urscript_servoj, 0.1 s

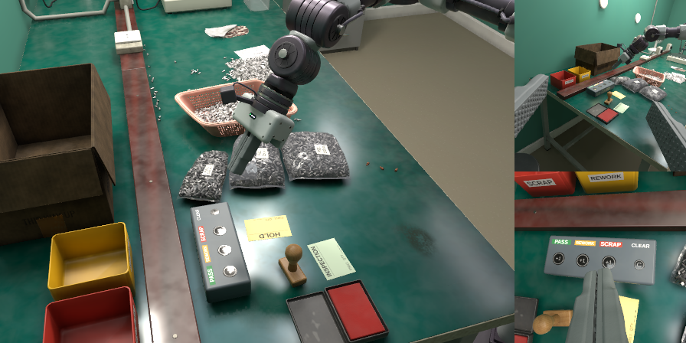R joints 69 113 -80 98 -43 -1 -72, 347 -703 167, 55 -23 -80, -47 -88 -7, 0. L joints 74 45 -50 95 -45 46 -117, 524 50 413, -10 -99 -7, -98 11 -15, 104. Torso joints 665. Camera 868 -361 692, -67 -37 -64, -49 87 0
servoj([1.2080, 1.9648, -1.4031, 1.7179, -0.7471, -0.0166, -1.2541]) # right
rq_move(255) # right
servoj([1.2904, 0.7889, -0.8787, 1.6499, -0.7783, 0.8098, -2.0347]) # left
rq_move(0) # left
set_torso([0.665])

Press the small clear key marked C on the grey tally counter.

servoj([1.1950, 1.8875, -1.4283, 1.6145, -0.8138, -0.0741, -1.1597]) # right
